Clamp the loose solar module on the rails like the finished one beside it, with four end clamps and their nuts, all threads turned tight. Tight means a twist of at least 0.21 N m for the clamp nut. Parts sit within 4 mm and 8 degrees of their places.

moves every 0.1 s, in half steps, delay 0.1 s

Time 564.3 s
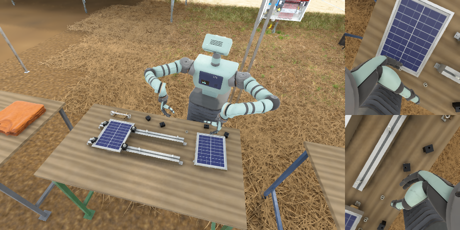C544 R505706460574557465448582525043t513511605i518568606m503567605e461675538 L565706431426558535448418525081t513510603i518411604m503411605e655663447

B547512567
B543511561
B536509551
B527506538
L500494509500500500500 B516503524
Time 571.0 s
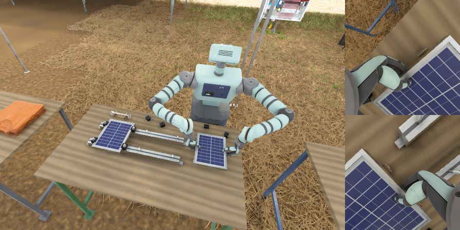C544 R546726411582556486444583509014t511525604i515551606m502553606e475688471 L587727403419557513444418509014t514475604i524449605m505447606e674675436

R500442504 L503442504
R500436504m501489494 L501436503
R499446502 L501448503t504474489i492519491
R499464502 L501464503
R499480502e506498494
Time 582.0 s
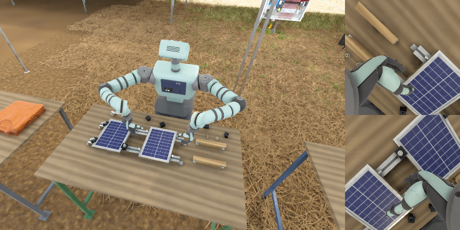C544 R453708425580558483444582512060t512490603i513588604m505538566e390676490 L517708411420557517444418512044t513489604i518433606m504432606e602664446

Ri500501500m500499496
Rt500506502i500494502 L501496503
R497498496496496503500t500512502i500488502 L509494500496502500500
R492498489492490510500t500511501i500489501 L522490498492504498500
R487496477488480518500t500511500i500489500 L542484493484508496500
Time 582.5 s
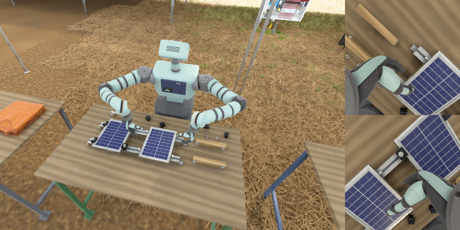C544 R453708424579559484442581509049t513497605i513581606m505537562e390675490 L518707411420558516444419514044t513489604i518433606m504432606e603663446

R482496463481470526500i500499500 L563478489476510494500
R478498456474464531500t500505500i500494500e519484478 L573474487472512494500
R475500454470464534500t500501500i500500499 L577472485470514493500
R471500452467466532500t500502500i500497500 L578472486470514493500
R472500451462466527500t500508500i500494500 L580474487467512493500
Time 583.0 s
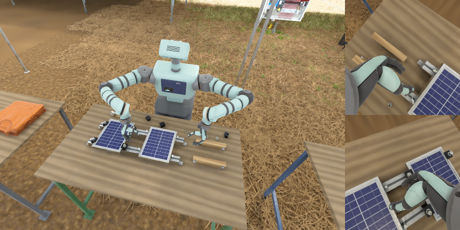C544 R446709413565576491425561474037t513505605i513573605m505537562e394670486 L536702407425566510442428539044t513489604i518433606m504432606e614658455

R471502450459466525500t500499500i500498500 L581474485468510496500
R468502450456466522500t500501500i500497500 L581472485467508498500
R466504450455468516500t500498500i500502500 L580472487467508498500
R465504447450470512500 L577474488469508499500
R464504446451472505500 L559478489476508498500
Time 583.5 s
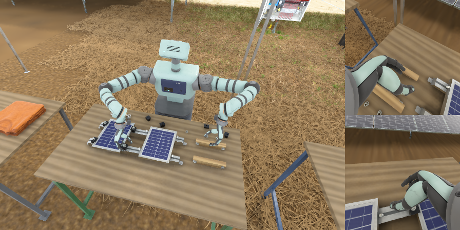C544 R438710398554582478431527433033t513508605i513570605m505537562e392673488 L559695402427569495445446564044t513489604i518433606m504432606e628654473

R464506446452474501500 L538486493485504499500
R470506459460480499500 L518492496493502501500
R478502474474488497500 L504494500497500501500
R489498487486494497500 L501496503
hold
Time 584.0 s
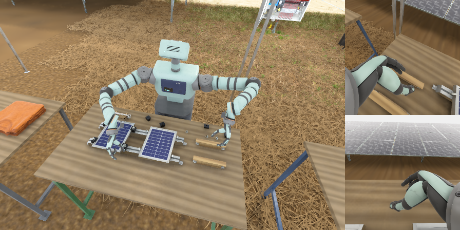C544 R430711386558572463445501416034t513507605i513571605m505537562e390684492 L566693400427568491447453571044t513489604i518433606m504432606e631652481

hold
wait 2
R499498502
hold
L496496503
hold
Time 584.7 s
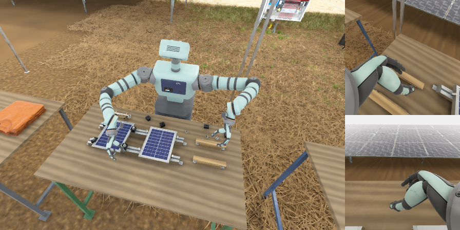C544 R430712385559571462446500416034t513507605i513571605m505537562e390685492 L566693400427568490447453571044t513489604i518433606m504432606e631652481

hold
hold
B499501499
B496505496
B491510492
B486517488
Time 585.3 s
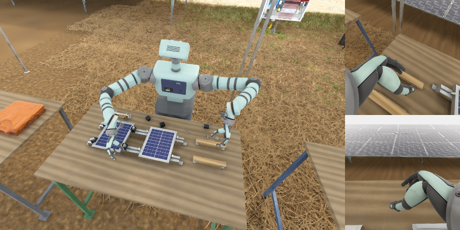C544 R430712387559571462445501417034t513507605i513571605m505537562e391685493 L565693400427568491447453571044t513489604i518433606m504432606e632652480

R508492507499500502500 B481523483
B476529478
R505494503 B472535475
B469540471
B466543468
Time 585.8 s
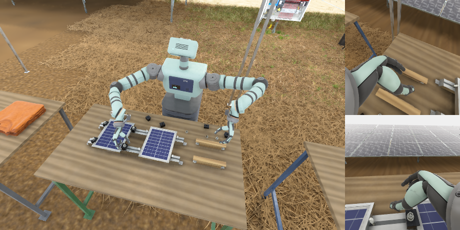C544 R436711403555572457439500421034t513507605i513571605m505537562e403685510 L572693406427568497453453575044t513489604i518433606m504432606e643651480

B463547465
B460550463
B458553461
B457554460
B457555460
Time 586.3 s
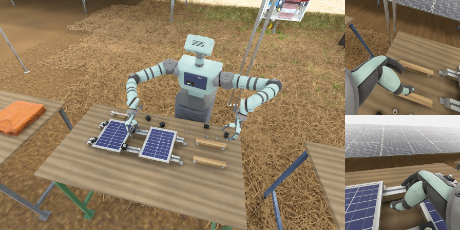C544 R448711429549572450428500431034t513507605i513571605m505537562e430685539 L584693413427568507464453581044t513489604i518433606m504432606e664652477

B457555460
B458554460
B459553462
B460550464
B462547465
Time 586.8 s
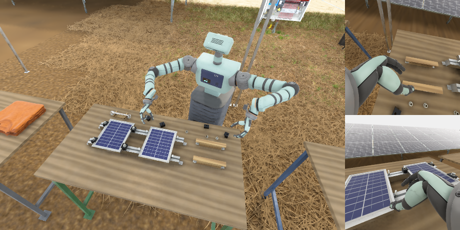C544 R467711455540572443419500442034t513507605i513571605m505537562e465685566 L598693418429568518477453585044t513489604i518433606m504432606e686652469

B466543468
B469539472
B473534475
B477528479
B482522483
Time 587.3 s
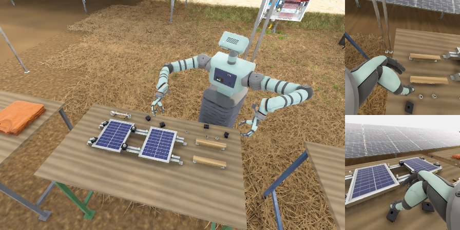C544 R483711473533572439412500452034t513507605i513571605m505537562e498685586 L610693421431568526487453587044t513489604i518433606m504432606e705652461

B487516487
B492510492
B496504497
hold
hold
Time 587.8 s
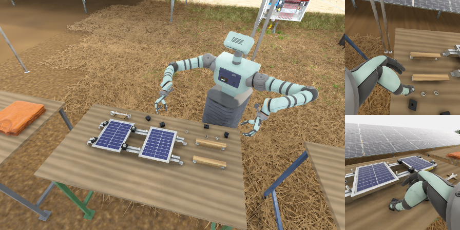C544 R487711477532572438411500455034t513507605i513571605m505537562e505685589 L612693422432568528489453588044t513489604i518433606m504432606e708652459

hold
hold
hold
hold
hold
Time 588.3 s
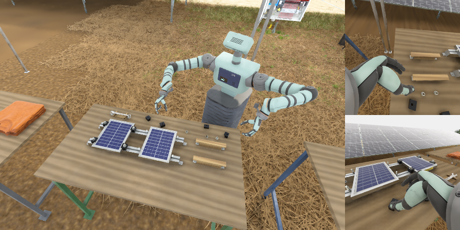C544 R487711477532572438411500454034t513507605i513571605m505537562e505685589 L612693422432568528489453588044t513489604i518433606m504432606e708652459

hold
Li500499500m500501499
Lt500505501i499493501m500509496
Lt500512501i498486500m500522484
Lt500518500i496483499m501528469
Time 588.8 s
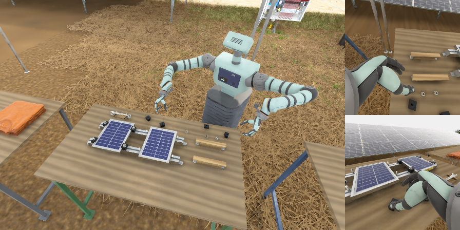C544 R487711477532572438411500454034t513507605i513571605m505537562e505685589 L611693422432568528489453588048t513494605i517426606m503443600e708652459

Lt500516498i496486497m502520464
Li497492498m501509474
Li499497499
Lm500501495
hold
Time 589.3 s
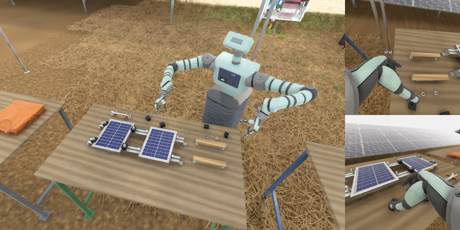C544 R487711477532572438411500454034t513507605i513571605m505537562e505685589 L611693422432568528489453588060t513510603i513412604m505463563e708652459

R501494507 L497498505498502499500t500491501i500505501
R501490519 L487502516496508500500t500486501i500511501
R502486538 L472506530493518501500t500485501i500511501
R502478563 L452512547486532501500t500495500i500509500
R502470583 L434518562481542501500t500493500i500508500
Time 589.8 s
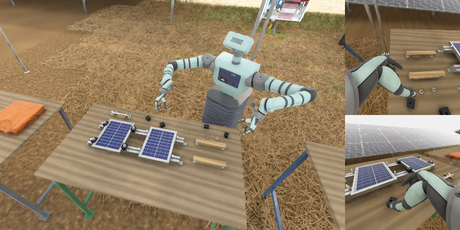C544 R487709485531572438411500455034t513507605i513571605m505537562e504683597 L605695428437570533502459591040t513496605i513423605m505464562e706653457

R504468593 L428522570482546504500t500497500i500501500
R504468593 L425522571481546506500i500502500
R504466593 L425522571482546508500t500489500i500511500m500500499
R504466593 L426524569483546511500t500499500i500502500m500500501
R504466593 L428524570483546514500t500502500m500500501e436532474
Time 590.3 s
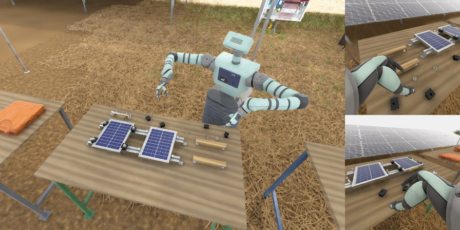C544 R487701508531572438411500455034t513507605i513571605m505537562e506674617 L587701445449574544540475588028t513489605i513432605m505464562e695659450

R504466593 L428522570485546515500
R505466591 L426522569489546517500
R505472578 L427524567490546518500
R502478556 L431524565493544517500
R501486532 L440520556494536515500
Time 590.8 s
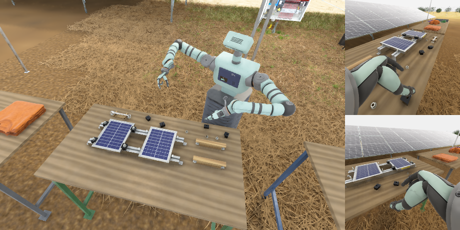C544 R488694530531572438411500455034t513507605i513571605m505537562e517655638 L567708465460573555576493564034t513493605i513429605m505464563e677669444

R501492514 L456514540496526511500
L476506523498516508500
L492500511
L501498503
hold
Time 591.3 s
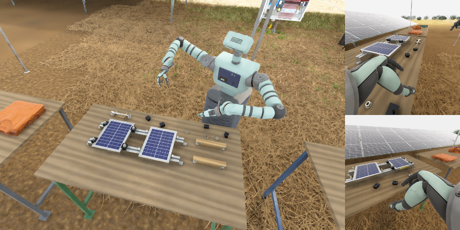C544 R488693533532572438411500454034t513507605i513571605m505537562e521650640 L558712473465572560587500550034t513493605i513429605m505464563e666676443

hold
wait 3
L504498500
R504498500 L507498499
L504496500
hold
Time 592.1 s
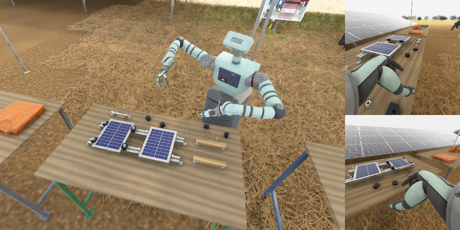C544 R488693533532572438411500454034t513507605i513571605m505537562e520650640 L558712472465572560587500550034t513493605i513429605m505464563e667676443

hold
hold
B501500506
B502500518
B503500532
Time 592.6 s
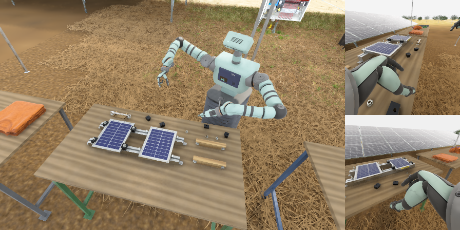C544 R489693529533572439412500452034t513507605i513571605m505537562e519651637 L560711470464572559585500552034t513493605i513429605m505464563e670676444

R503496499 B505500546
B506500557
B507500565
B508500570
B508500572
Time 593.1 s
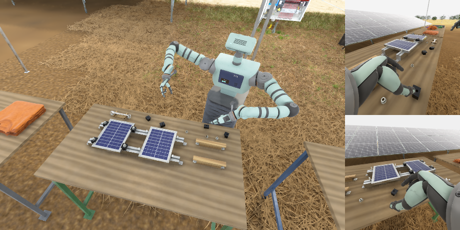C544 R498693499545572446423500436034t513507605i513571605m505537562e508651614 L580712455453572551574500568034t513493605i513429605m505464563e689676449

B507500570
B507500565
B506500557
B505500546
B504500533
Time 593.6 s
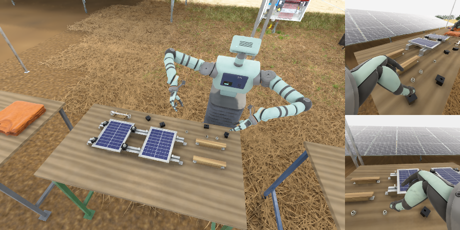C544 R518693465556572459441500420034t513507605i513571605m505537562e500650578 L608712442442572538555500583034t513493605i513429605m505464563e716676463

B502500518
hold
hold
hold
hold
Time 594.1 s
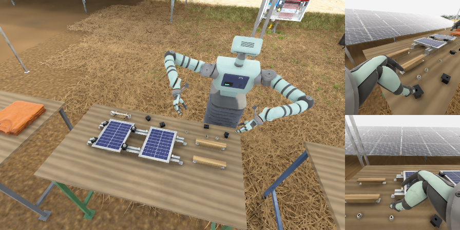C544 R523693459558572461444500417034t513507605i513571605m505537562e499650568 L614711440440572535551500586034t513493605i513429605m505464563e723676468

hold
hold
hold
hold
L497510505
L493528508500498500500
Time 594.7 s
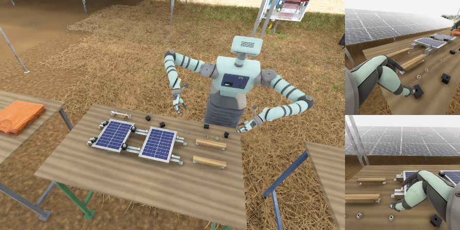C544 R523693459558572461444500417034t513507605i513571605m505537562e499650568 L614712440440572536551500586034t513493605i513429605m505464563e722676468

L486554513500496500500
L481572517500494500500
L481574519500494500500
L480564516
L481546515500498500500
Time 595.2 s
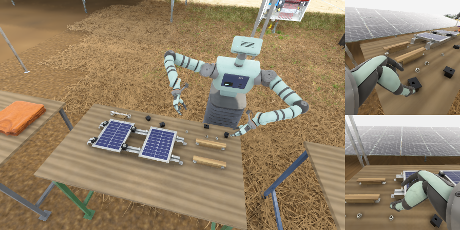C544 R523693459558572461444500417034t513507605i513571605m505537562e499650568 L609729444439572534548500588034t513493605i513429605m505464563e718689467

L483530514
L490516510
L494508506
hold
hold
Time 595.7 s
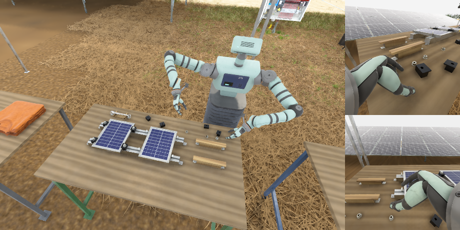C544 R523693459558572461444500417034t513507605i513571605m505537562e499650568 L605736446439572533547499588034t513493605i513429605m505464563e715694468

hold
L506490501
L510480499
L515460494
L523442492499498502500
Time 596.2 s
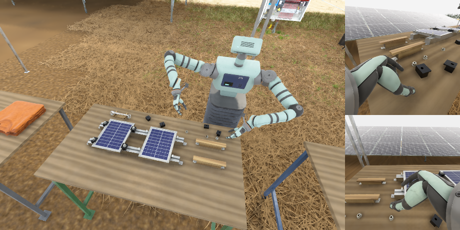C544 R523693459558572461444500417034t513507605i513571605m505537562e499650568 L606734445439572533547500588034t513493605i513429605m505464563e716693468

L535426490499496502500
L547420489500492500500
L561424485500488500500
L574436481500484500500
L587452479502482501500
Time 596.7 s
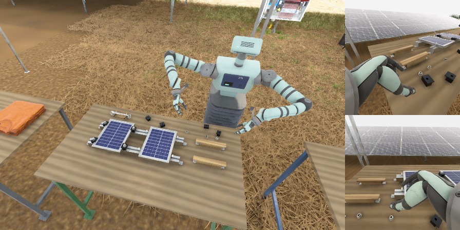C544 R523693459558572461444500417034t513507605i513571605m505537562e499650568 L616716442437572529542500591034t513493605i513429605m505464563e726680470

L597466478502480501500
L599472477500480500500
L600474475500480500500
L600474475500480500500
L600474475500478500500
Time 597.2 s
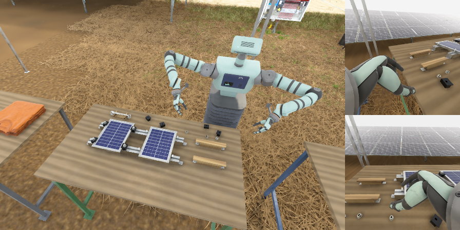C544 R523693459558572461444500417034t513507605i513571605m505537562e499651568 L642706434432571517524500597034t513493605i513429605m505464563e743668484

L598474476501478498500
L598474476501478498500
L600476475500478500500
L599474477500480500500
L598474476500480500500
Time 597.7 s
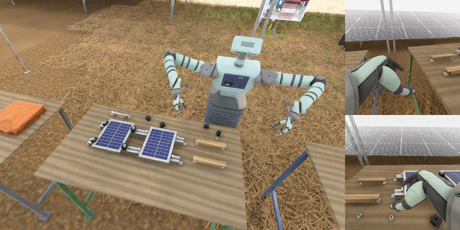C544 R523693459558572461444500417034t513507605i513571605m505537562e499651568 L669700426430572502503500600034t513493605i513429605m505464563e752657501

L598474476500478500500
L596474475500478500500
L588476477500480500500
L566482484500486500500
L542488491500492500500
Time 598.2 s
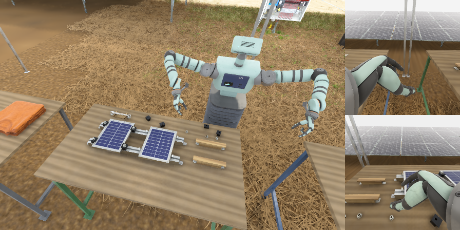C544 R523693459558572461444500417034t513507605i513571605m505537562e499651568 L695694419431571489484499599034t513493605i513429605m505464563e755649512

L520494497
L506496501
hold
hold
hold
L501496503500498500500
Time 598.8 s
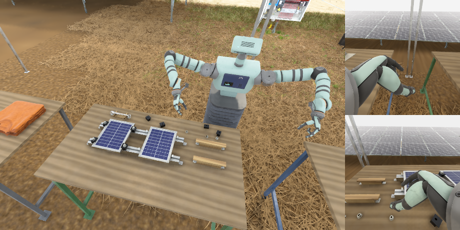C544 R523693459558572461444500417034t513507605i513571605m505537562e499651568 L701692417431571487480499598034t513493605i513429605m505464563e755648513

R501498503499502497500
R500498500501506489500
R502496496503512481500 L501498503
R501496494506518472500
R499496493508526461500
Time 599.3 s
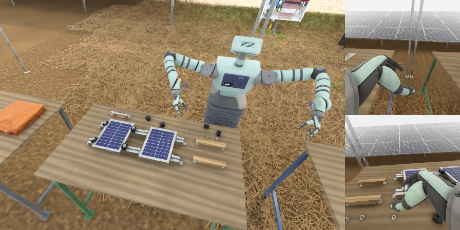C544 R523693458561568459441506420034t513507605i513571605m505537562e499651568 L701692417431571486479499598034t513493605i513429605m505464563e755648513

R499496490509532450500e493522496
R496496491511538442500e492530493
R489496492513546434500e493530496
R481496489513552425500e493532496
R474500493515558419500e493536501
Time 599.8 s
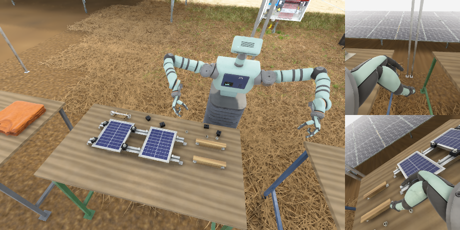C544 R522691455572539442431546444034t513507605i513571605m505537562e497656567 L701692417431571486479499598034t513493605i513429605m505464563e755648513

R465502497517562414500e494536503
R455506503517566407500e494540511
R447510510517572402500e496540511
R438514518518574400500e498542517
R433516527518576400500e498540524 Le499500497
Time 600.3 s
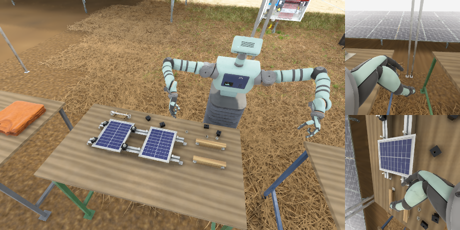C544 R508692453533498406483598492034t513507605i513571605m505537562e496668570 L701692417431571486479499598034t513493605i513429605m505464563e755648513

R430520537518578400500e501534528
R429524546516578399500e502530530
R432524554514578403500e505528537
R436524559511578408500e506526535
R440516560509574413500e508518536
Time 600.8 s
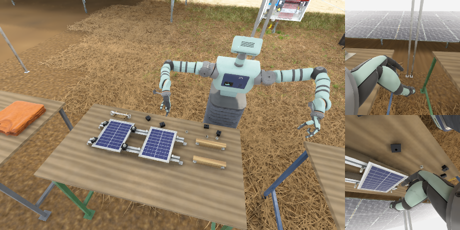C544 R489699463469512406560579490034t513507605i513571605m505537562e496676578 L701693417431571486479499598034t513493605i513429605m505464563e754648513

R445516563506570419500e508512539
R452512563505564425500e509506537
R458508559504558434500
R466504554501552444500
R471504548501544453500
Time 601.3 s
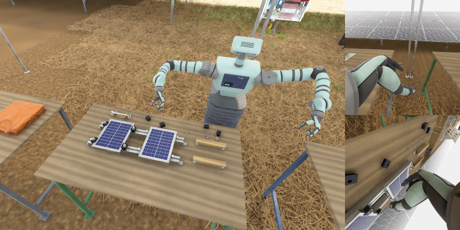C544 R473705481441553439580524445034t513507605i513571605m505537562e499679588 L701692417431571486479499598034t513493605i513429605m505464563e754648514

R479500539500536463500e506494519
R486498529499526472500e505490516
R492496519500516484500e502496508
R497496510499508493500e501500503
Re500500500
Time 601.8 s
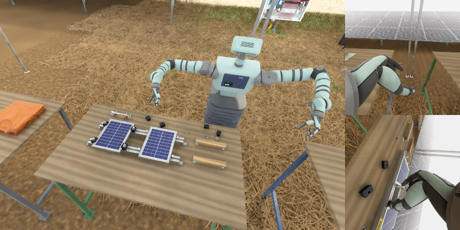C544 R468706491446571456563500423034t513507605i513571605m505537562e501680594 L701692417431571486479499598034t513493605i513429605m505464563e754648513

hold
R501498503
hold
R500504500
R496516498
R491534495
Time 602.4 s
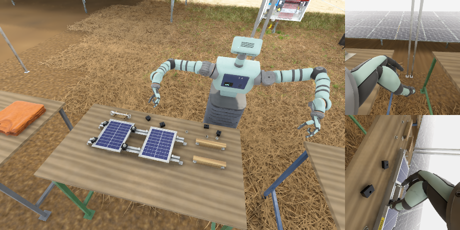C544 R467707491446572456563500422034t513507605i513571605m505537562e501680594 L701692417431571486479499598034t513493605i513429605m505464563e754648513

R486556492
R481572489502498501500
R478580490
R481572489
R482558490
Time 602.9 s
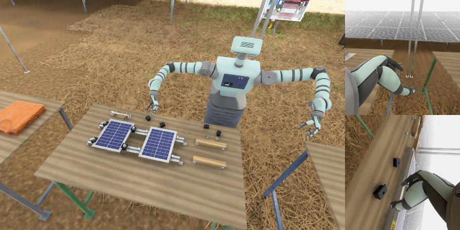C544 R462726488446572456563501423034t513507605i513571605m505537562e500689588 L701692417431571486479499598034t513493605i513429605m505464563e754648513

R484542491
R487528491
R490516492
R496508495
R498502499
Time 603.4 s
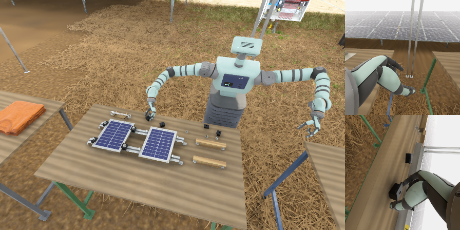C544 R459735485446572456563500423034t513507605i513571605m505537562e500694584 L701692417431571486479499598034t513493605i513429605m505464563e754648514

R500498500
hold
hold
R501496503500498500500t500501500i500498500
R503494504498496499500t500504500i500495500
hold
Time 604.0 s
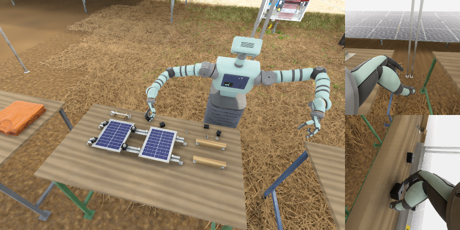C544 R458736484447572456564500423033t513508605i513570605m505537562e500695583 L701692417431571486479499598034t513493605i513429605m505464563e754648513

R502496501500500500500i500495500
Rt500503500i500495500
Rt500504500i500495500
R501498503i500495500
Rt500504500i500495500
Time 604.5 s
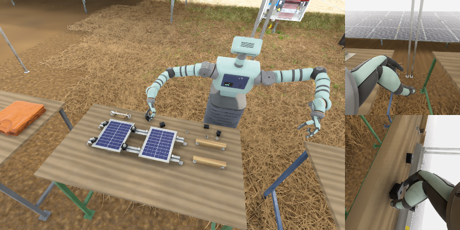C544 R459736484447572455565500424025t513512605i513563605m505537562e500695583 L701692417431571486479499598034t513493605i513429605m505464563e754648513

Rt500505500i500494500
Rt500501500i500499500
Rt500507498i501492498
Rt501515497i502485496m500500497
Rt501520495i502481494
R501492503
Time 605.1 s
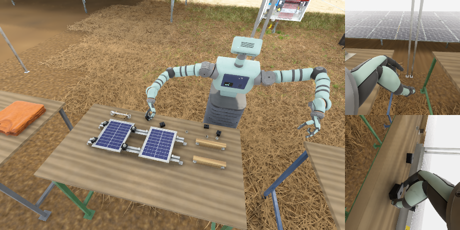C544 R458736484447572455565500424020t513515604i513559605m505537561e500695583 L701692417431571486479499598034t513493605i513429605m505464563e754648513

R502482501t501520495i502481494m500500497
R502460501
R505440498500498500500m500500497
R520424493500490500500
R534416487500482500500m500500498
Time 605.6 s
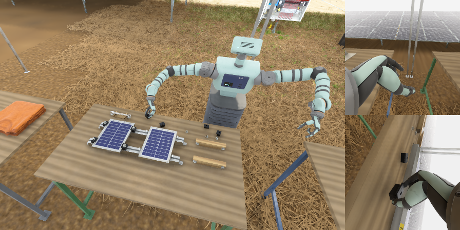C544 R459729484447572455565500424019t513516604i512559605m505537557e499690584 L701692417431571486479499598034t513493605i513429605m505464563e754648514

R552426476500472500500
R568446467500462500500m500500498
R581468460500456500500
R587488458500452500500
R590496456498450499500m500501499e494516449
